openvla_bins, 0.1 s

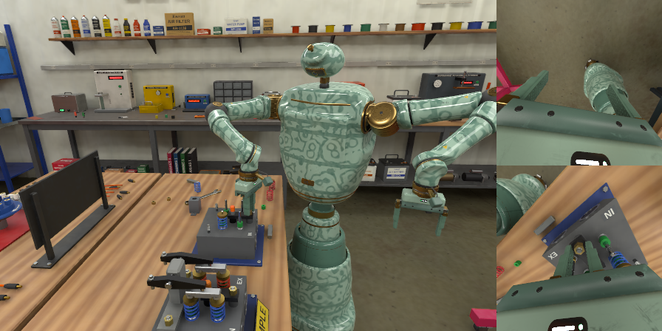R 4 157 1067, 2 94 34, -49 30 -81, 24. L 535 198 958, 1 94 35, -92 -12 36, 110. Base. Camera 661, -1 -94 -35

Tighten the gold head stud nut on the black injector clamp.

128 128 128 128 128 128 24 128 128 128 128 128 128 255 128 128 128
